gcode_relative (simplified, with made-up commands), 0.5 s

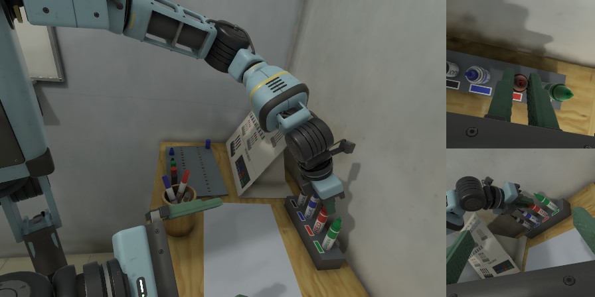R 420 332 243, 7 99 -10, 75 -12 -65, 110. L 383 687 128, 23 46 -86, 89 -46 0, 16. Base. Camera 563 194 503, -68 55 -49, 58 81 11

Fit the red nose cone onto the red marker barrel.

T2 G91 G1 X0.2 Y-0.1 Z12.3 A0.0 B0.0 C0.0 S0.5
